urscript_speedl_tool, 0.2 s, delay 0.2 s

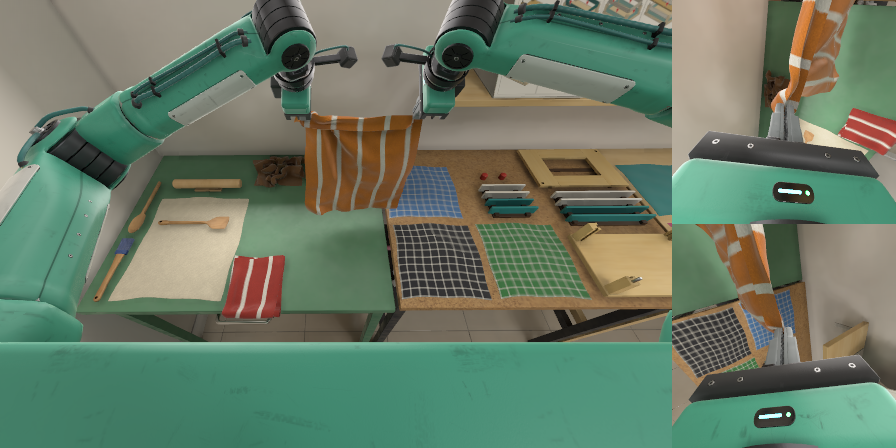R 177 317 518, 0 87 50, 1 -50 87, 2. L -71 318 519, 0 87 49, 0 49 -87, 3. Base. Head 0 55. Camera 1507, 0 82 57, 100 0 0

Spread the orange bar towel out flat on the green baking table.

speedl(in_tool([-0.004, -0.010, -0.017, 0.00, 0.00, 0.00]), a=5) # right
rq_move(247) # right
speedl(in_tool([0.003, 0.010, -0.017, 0.00, 0.00, 0.00]), a=5) # left
rq_move(246) # left
set_base([0.002, 0.001, 0.00])
set_head([0.00, 0.00])
